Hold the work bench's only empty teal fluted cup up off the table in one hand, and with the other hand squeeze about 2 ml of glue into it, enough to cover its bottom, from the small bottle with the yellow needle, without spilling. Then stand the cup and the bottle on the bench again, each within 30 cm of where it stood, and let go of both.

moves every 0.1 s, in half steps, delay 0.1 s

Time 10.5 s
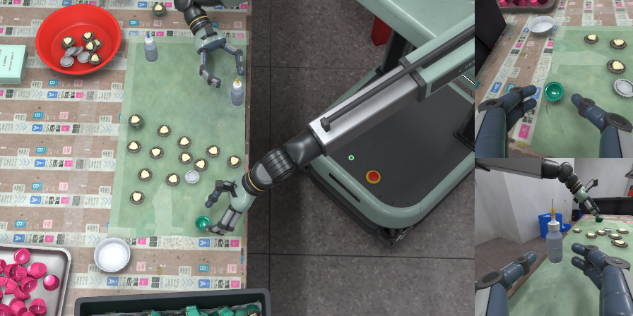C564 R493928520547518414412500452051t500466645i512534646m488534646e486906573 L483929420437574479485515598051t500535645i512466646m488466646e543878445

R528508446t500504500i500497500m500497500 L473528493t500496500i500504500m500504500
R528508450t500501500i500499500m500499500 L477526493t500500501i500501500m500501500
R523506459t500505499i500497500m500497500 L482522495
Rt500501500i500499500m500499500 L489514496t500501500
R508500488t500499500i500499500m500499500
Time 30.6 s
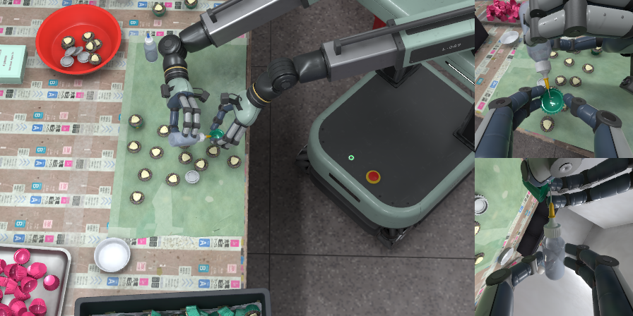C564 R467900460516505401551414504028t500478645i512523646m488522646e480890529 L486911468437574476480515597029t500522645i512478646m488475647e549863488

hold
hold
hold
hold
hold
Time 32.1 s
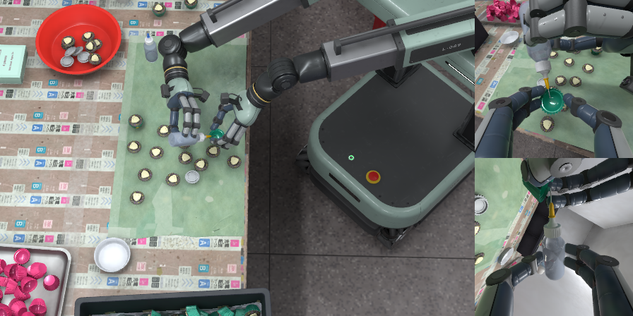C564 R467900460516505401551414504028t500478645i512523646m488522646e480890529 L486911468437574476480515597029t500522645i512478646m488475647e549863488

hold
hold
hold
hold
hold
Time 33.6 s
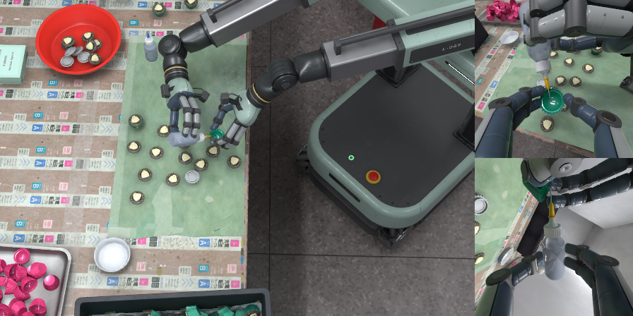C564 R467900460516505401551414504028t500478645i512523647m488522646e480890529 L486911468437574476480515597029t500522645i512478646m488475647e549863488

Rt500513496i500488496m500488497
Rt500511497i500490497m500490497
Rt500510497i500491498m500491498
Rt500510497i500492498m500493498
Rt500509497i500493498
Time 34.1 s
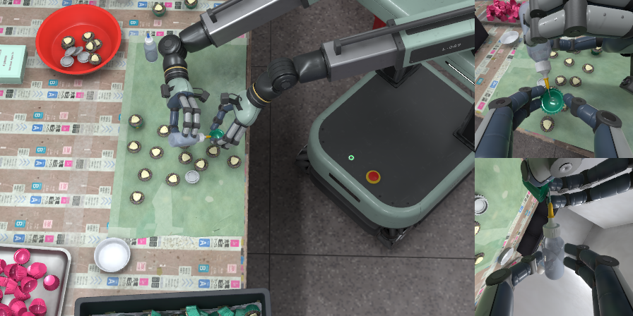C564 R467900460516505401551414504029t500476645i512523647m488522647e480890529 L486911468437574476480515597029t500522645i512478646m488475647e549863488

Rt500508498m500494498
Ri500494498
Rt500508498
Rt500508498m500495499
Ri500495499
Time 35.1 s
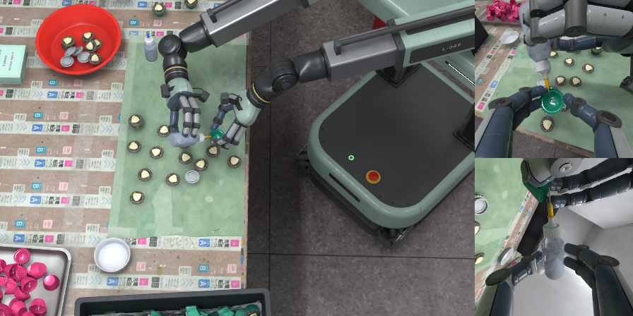C564 R467900460516505401551414504030t500476646i512523647m488522647e480890529 L486911468437574476480515597029t500522645i512478646m488475647e549863488

hold
Rt500510497i500493498m500493498
Rt500519493i500486495m500486495
Rt500528487i500479492m500479492
Rt500529487i500478492m500478492
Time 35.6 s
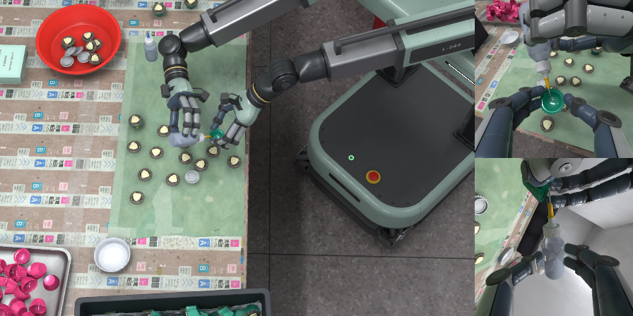C564 R467900460516505401551414504028t500477645i512522646m488521646e480890529 L486911468437574476480515597029t500522645i512478646m488475647e549863488

Ri500478492
hold
hold
hold
hold
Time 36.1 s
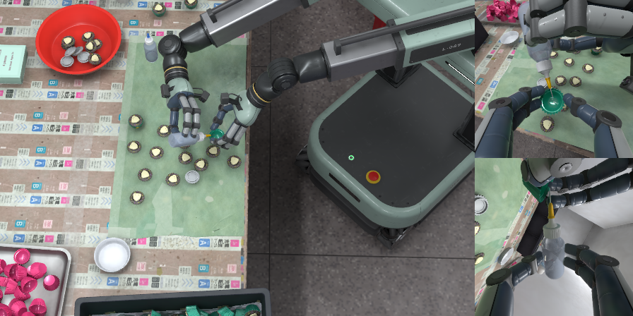C564 R467900460516505401551414504027t500477645i512522646m488521646e480890529 L486911468437574476480515597029t500522645i512478646m488475647e549863488

hold
hold
hold
hold
hold
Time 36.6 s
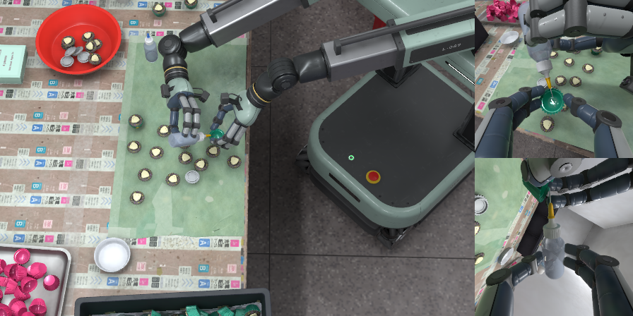C564 R467900460516505401551414504027t500477645i512522646m488521646e480890529 L486911468437574476480515597029t500522645i512478646m488475647e549863488

hold
hold
hold
hold
hold
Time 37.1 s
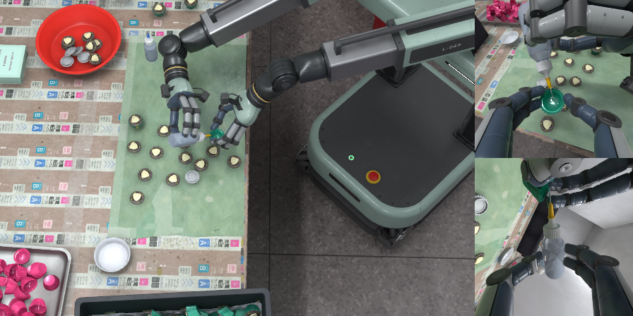C564 R467900460516505401551414504027t500477645i512522646m488521646e480890529 L486911468437574476480515597029t500522645i512478646m488475647e549863488

hold
hold
hold
hold
hold
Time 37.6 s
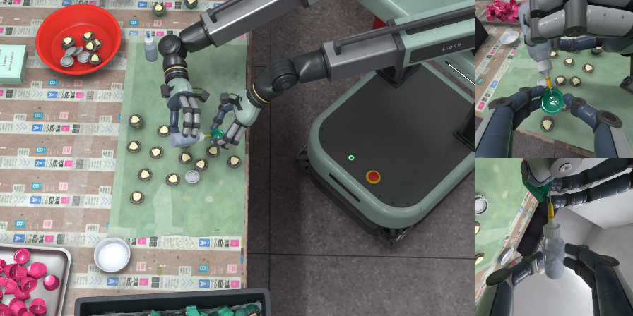C564 R467900460516505401551414504027t500477645i512522646m488521646e480890529 L486911468437574476480515597029t500522645i512478646m488475647e549863488

hold
hold
hold
hold
hold
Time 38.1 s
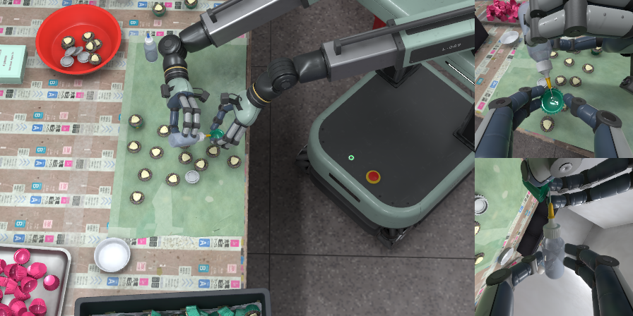C564 R467900460516505401551414504027t500477645i512522646m488521646e480890529 L486911468437574476480515597029t500522645i512478646m488475647e549863488

hold
hold
hold
hold
hold
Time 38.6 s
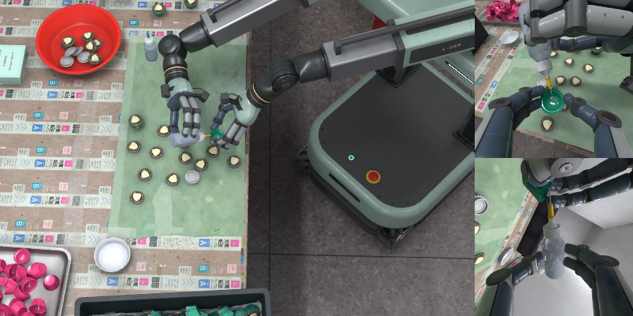C564 R467900460516505401551414504027t500477645i512522646m488521646e480890529 L486911468437574476480515597029t500522645i512478646m488475647e549863488

hold
hold
hold
hold
hold
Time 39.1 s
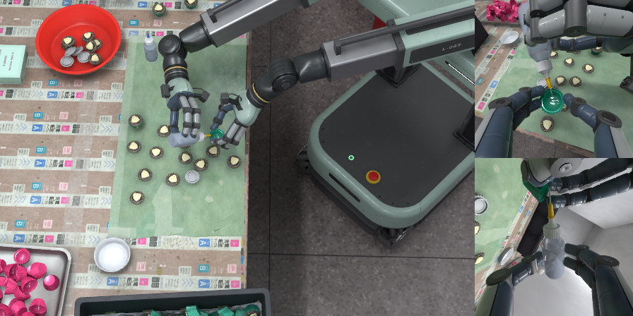C564 R467900460516505401551414504027t500477645i512522646m488521646e480890529 L486911468437574476480515597029t500522645i512478646m488475647e549863488

hold
hold
hold
hold
hold
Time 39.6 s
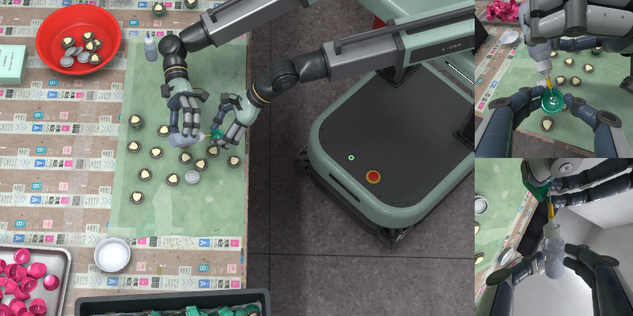C564 R467900460516505401551414504027t500477645i512522646m488521646e480890529 L486911468437574476480515597029t500522645i512478646m488475647e549863488

hold
hold
hold
hold
hold
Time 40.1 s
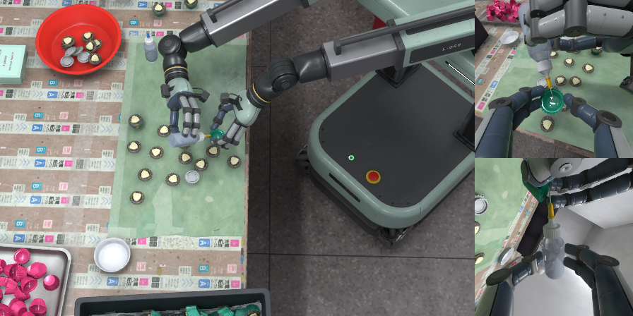C564 R467900460516505401551414504027t500477645i512522646m488521646e480890529 L486911468437574476480515597029t500522645i512478646m488475647e549863488

hold
hold
Rt500525489i500480493m500480493
Rt500520492i500484495m500485495
Rt500516494i500487496m500488496
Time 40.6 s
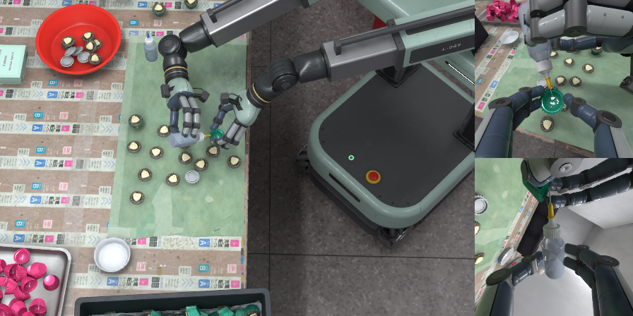C564 R467900460516505401551414504028t500477645i512522646m488521646e480890529 L486911468437574476480515597029t500522645i512478646m488475647e549863488

Rt500513496i500489497m500490497
Rt500511497i500491498m500492498
Rt500510497i500492498m500493498
Rt500510497i500493498
Rt500509497m500494498
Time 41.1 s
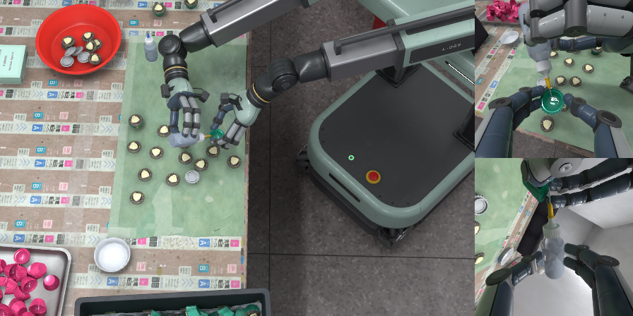C564 R467900460516505401551414504029t500476645i512523646m488521646e480890529 L486911468437574476480515597029t500522645i512478646m488475647e549863488

Rt500508498m500495499
Ri500494499
Rt500511497i500492498m500493498
Rt500520492i500486495m500486495
Rt500529487i500478492m500478492
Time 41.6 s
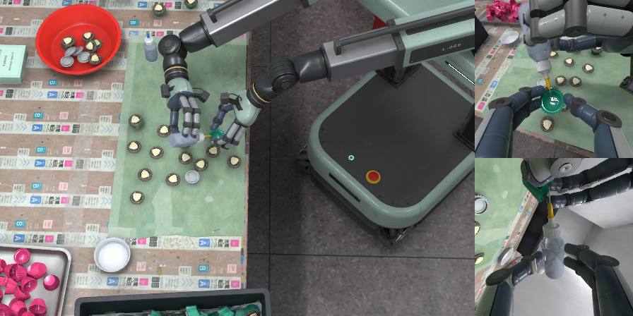C564 R467900460516505401551414504029t500477645i512523646m488521646e480890529 L486911468437574476480515597029t500522645i512478646m488475647e549863488

Ri500477491
hold
hold
hold
hold
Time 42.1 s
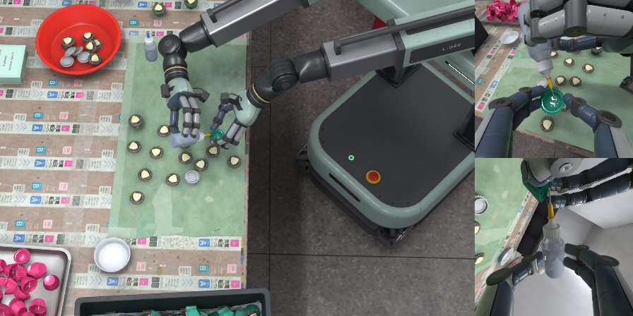C564 R467900460516505401551414504027t500477645i512522646m488521646e480890529 L486911468437574476480515597029t500522645i512478646m488475647e549863488

hold
hold
hold
hold
hold
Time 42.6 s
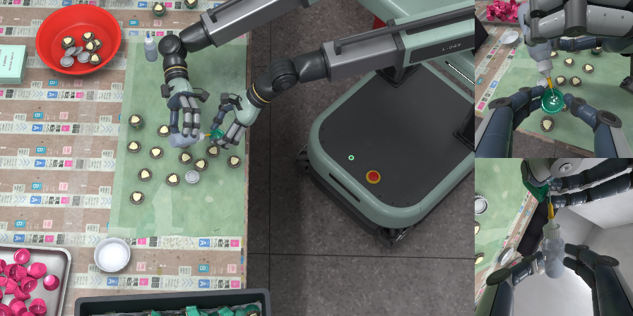C564 R467900460516505401551414504027t500477645i512522646m488521646e480890529 L486911468437574476480515597029t500522645i512478646m488475647e549863488

hold
hold
hold
hold
Rt500522491i500482494m500483495
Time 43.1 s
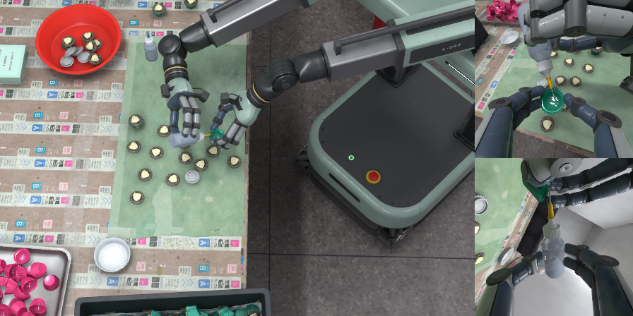C564 R467900460516505401551414504027t500477645i512522646m488521646e480890529 L486911468437574476480515597029t500522645i512478646m488475647e549863488

Rt500518493i500486495m500487496
Rt500515495i500488497m500489497
Rt500512496i500490497m500491497
Rt500511497i500491498m500492498
Rt500510497i500492498m500493498
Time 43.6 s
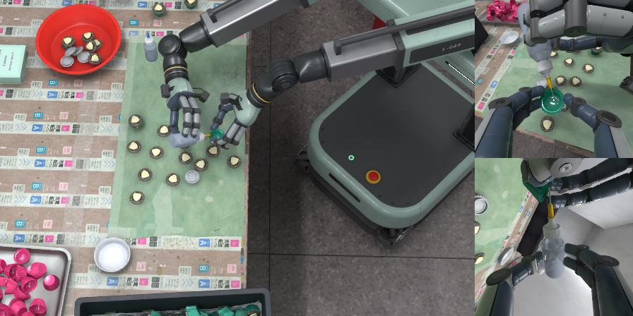C564 R467900460516505401551414504028t500477645i512523646m488521647e480890529 L486911468437574476480515597029t500522645i512478646m488475647e549863488

Rt500509497i500493498m500494498
Rt500509497
Rt500508498m500495499
R500498500i500494498
R494496501503502492500t500508498
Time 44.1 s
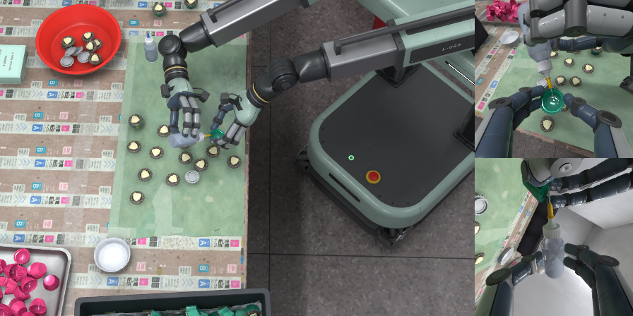C564 R467900460516505401551414504029t500476646i512523646m488522647e480890529 L486911468437574476480515597029t500522645i512478646m488475647e549863488

R489494500506502484500
R486492502509504472500
R486492504510504463500t500507498
R491494509512506458500m500495499
R495494513512506453500
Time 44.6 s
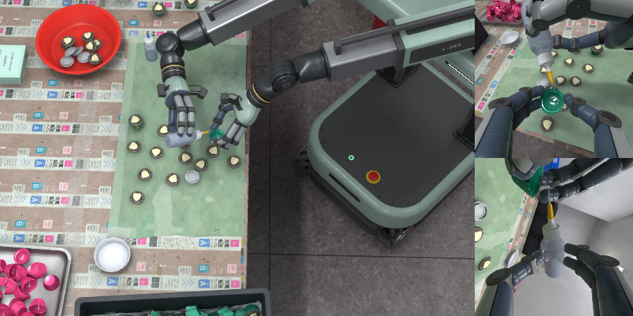C564 R465899461515507401535406498029t500476646i512523646m488522647e478888530 L486911468437574476480515597029t500522645i512478646m488475647e549863488

R499496518514506452500
R503496521513506450500
R506498524513506450500
R510498526515506450500
R513500529515504450500
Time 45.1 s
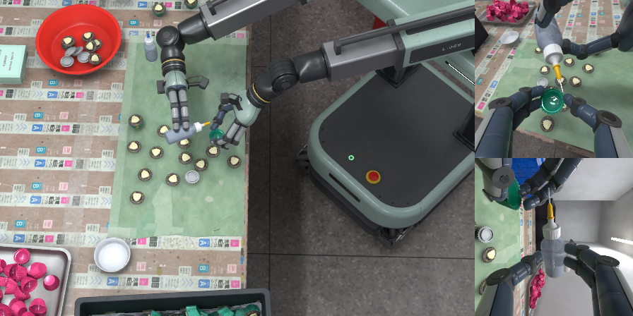C564 R465899465514511402502401489029t500476646i512523646m488522647e479886533 L486911468437574476480515597029t500522645i512478646m488475647e549863488

R514502531515504451500 L501498497
R517504534514506452500 L500498489
R520506535514506452500 L496498477
R521508537513506450500 L494500463
R522510538513506450500 L492500449
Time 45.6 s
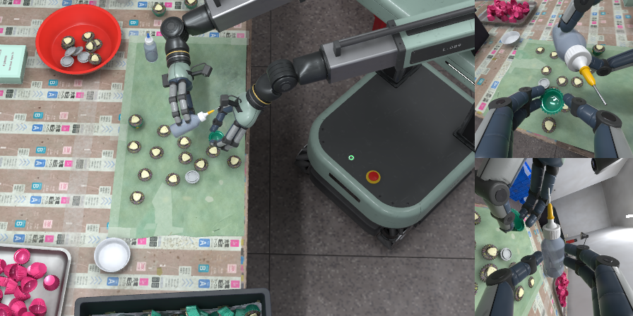C564 R468901472515515402469407481029t500476646i512523646m488522647e482884539 L486911465437574476480515597029t500522645i512478646m488475647e548863486

R524512538515506450500 L492502433
R524514539515504450500 L490504423500502500500
R526516539515504450500 L489506417
R526520539513504450500 L488510415500504500500
R525524537514506452500 L490512415
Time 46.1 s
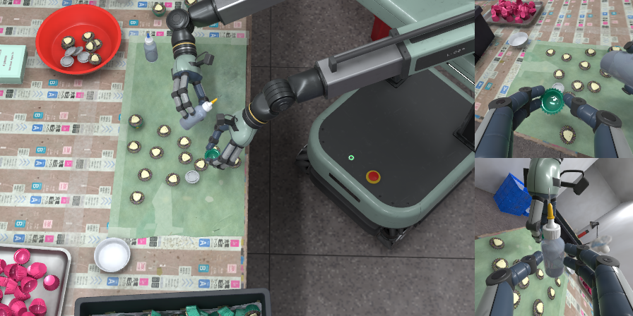C564 R473904479517519403439425474029t500476646i512523646m488522647e486885545 L483913451437574477481515597029t500522645i512478646m488475647e545864474

R525526537514506452500 L490516415
R525528535515506451500 L490518415500502500500
R525532535515506450500i500495499 L489522417500502500500
R524536533515506450500 L490528419
R523538531513506450500 L489532422500502500500
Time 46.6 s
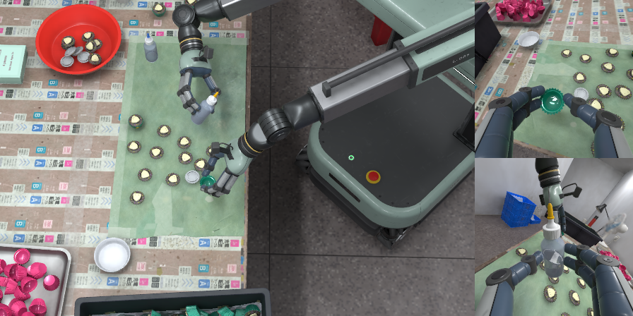C564 R478910486520521404417453472029t500476646i512523646m488522647e489889550 L481917435437574478483515597029t500522645i512478646m488475647e542868459

R521542528513504450500 L490540423500502500500
R519544527514504452500 L490546430500504500500
R517548523514504452500 L493554440
R514550520514506454500 L496558451
R514558516512504459500 L498556466
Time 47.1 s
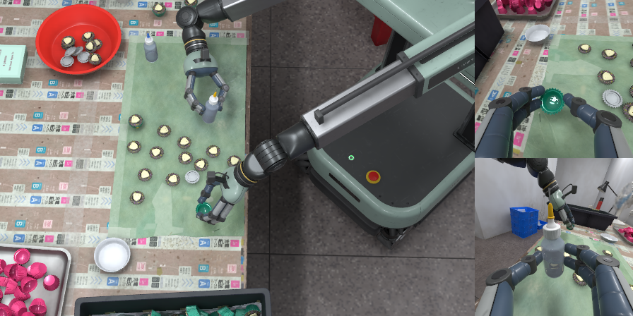C564 R481919492524522406405485472029t500476646i512523646m488522647e490896554 L479926421437574479485515598029t500522645i512478646m488475647e539876446

R510560513508504470500 L499550478
R508556507505502482500 L499538487
R504546505 L499528494
R503528503503500497500
R501514502
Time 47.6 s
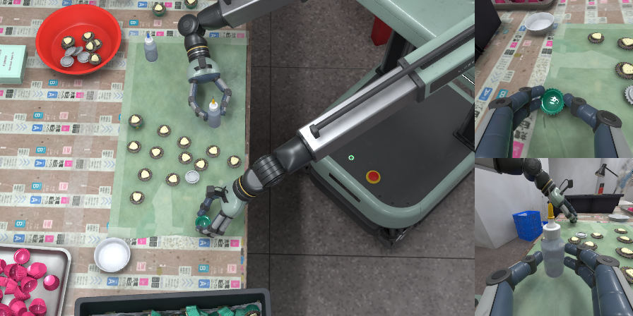C564 R483930493525523406404499474029t500476646i512523646m488522647e489905555 L478934419437574479485515598029t500522645i512478646m488475647e538883444

hold
hold
hold
Rt500504499i500497499m500498499 Lt500499500m500503499
Rt500501500i500499500m500499500 Lt500501500m500501500
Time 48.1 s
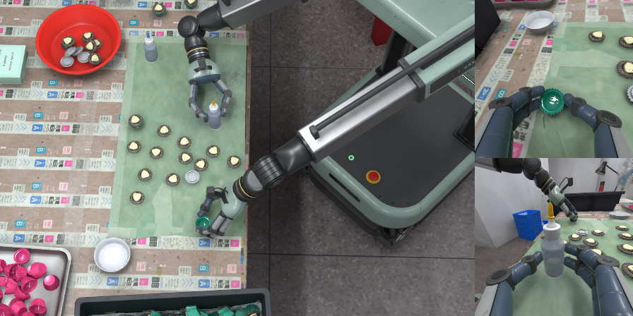C564 R483930493526523406404500474030t500476646i512523646m488522647e489905555 L478934419437574479485515598029t500523645i512478646m488475647e538883444

Rt500498500i500502500m500502500 Lt500502500i500498500m500498500
Rt500496500i500504500m500504500 Lt500504500i500495500m500495500
Rt500490500i500510500m500512500 Lt500509500i500491500m500491500
Rm500510500 Lt500509500i500491500m500493500
R502498499t500494500i500506500 Li500493501m500497500
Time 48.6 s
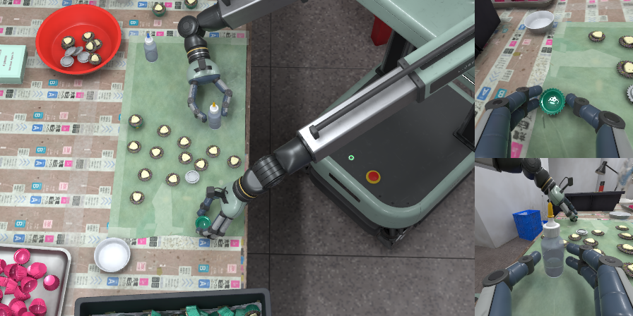C564 R483931493526523406404500474046t500468646i512531647m488530647e489905555 L478935419437574479485515598044t500531645i512471646m488468647e538883444

Ri500502500
hold
Rm500500499
R499496507 L505494502
R495492518t500501500 L512484503
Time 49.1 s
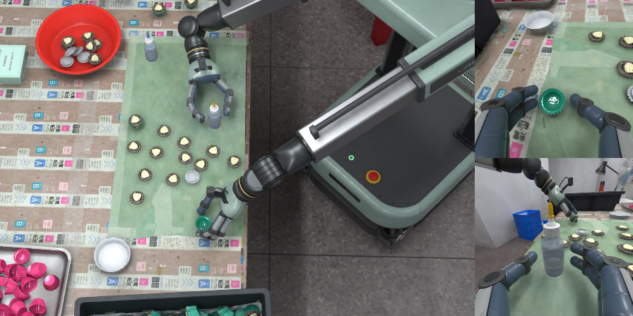C564 R483931493526523406404500474050t500466646i512533647m488533646e489905555 L478934419437574479485515598049t500534645i512468647m488467647e538883444

R490486535 L525472506
R486478552 L536456512
R483464569t500490500i500510500m500510501 L549442515t500511500i500489500m500490500
R480448582 L562430520
R479434580m500509500 L566422521
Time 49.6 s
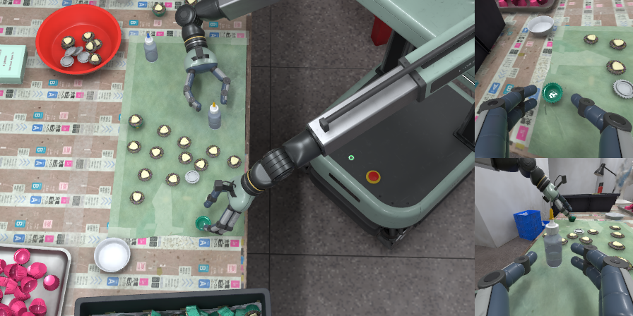C564 R480926504525523406404499474062t500460646i512539647m488539647e487901564 L486926421436574479485515598062t500540645i512461647m488461647e545876446

R481422570 L566422521
R486422552i500502500 L559432519
R491430535 L549444515
R496448520 L534460511
R500468509 L520474506
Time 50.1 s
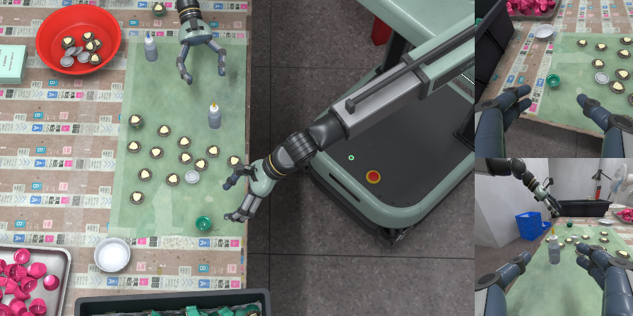C564 R477912514525523406404499474069t500457646i512543647m488543647e485890572 L496914424436574479485515598070t500544645i512457647m488458647e556865450

hold
hold
R500496500
L500498500
hold
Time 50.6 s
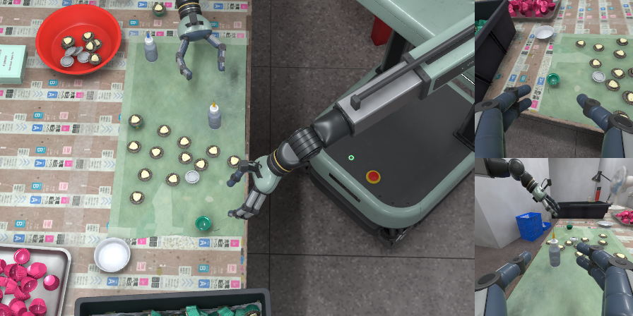C564 R477910515526523406404500474069t500457646i512543647m488543646e485888573 L498912425437574479485515598070t500544645i512457647m488458647e557864451

hold
hold
hold
hold
hold
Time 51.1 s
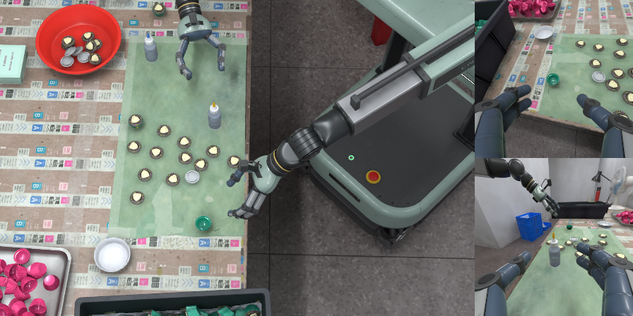C564 R477910515526523406404500474069t500457646i512543647m488543646e485888573 L498912425437574479485515598070t500544645i512457647m488458647e557864451

hold
hold
hold
hold
hold
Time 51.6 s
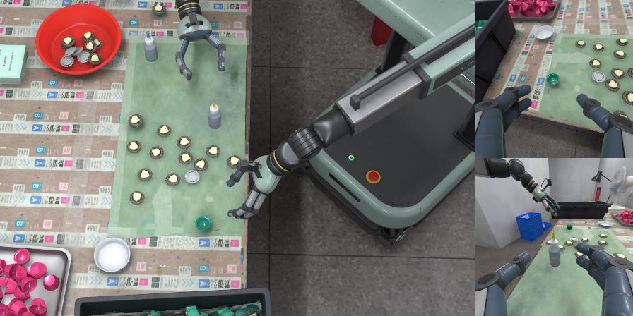C564 R477910515526523406404500474069t500457646i512543647m488543646e485888573 L498912425437574479485515598070t500544645i512457647m488458647e557864451

hold
hold
hold
hold
hold
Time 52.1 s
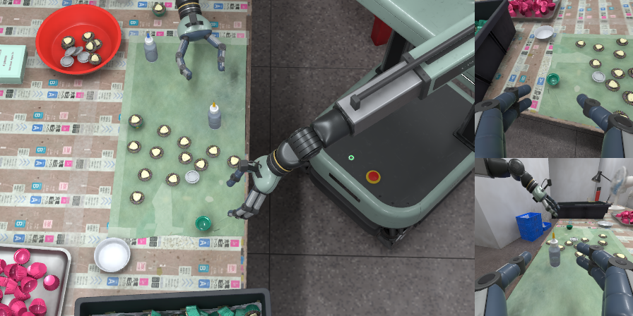C564 R477910515526523406404500474069t500457646i512543647m488543646e485888573 L498912425437574479485515598070t500544645i512457647m488458647e557864451

done
